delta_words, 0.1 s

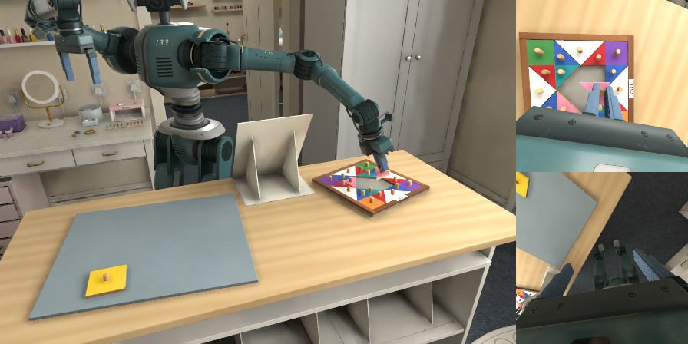R -518 209 1068, 0 100 0, -86 0 51, 110. L 382 516 1049, 39 91 14, 34 0 -94, 11. Base. Camera 613, -2 45 89, 100 4 0

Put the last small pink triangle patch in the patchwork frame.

R right 0 L right 26 down 20 away 19 tipaway 0 close 11 B500500500
